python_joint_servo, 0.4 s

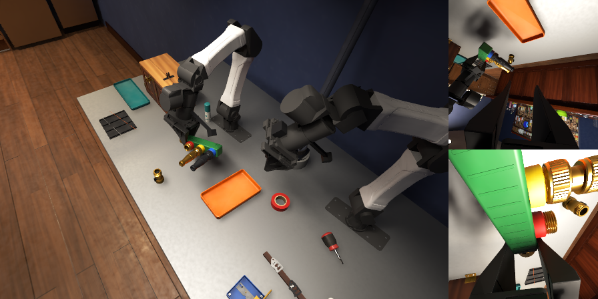R joints 2 -20 126 59 99 78, 297 -275 101, 26 -14 -96, 94 24 22, 36. L joints 45 -14 91 60 83 -1, 269 62 264, 39 -56 -73, 77 63 -7, 38. Camera 650 305 807, -45 -49 -75, -74 67 0
right.servo_j([0.036, -0.347, 2.194, 1.034, 1.724, 1.358])
right.gripper.move(0.036)
left.servo_j([0.788, -0.242, 1.596, 1.042, 1.452, -0.021])
left.gripper.move(0.038)

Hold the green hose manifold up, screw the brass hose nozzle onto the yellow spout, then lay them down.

right.servo_j([-0.031, -0.137, 2.159, 1.125, 1.905, 1.577])
right.gripper.move(0.026)
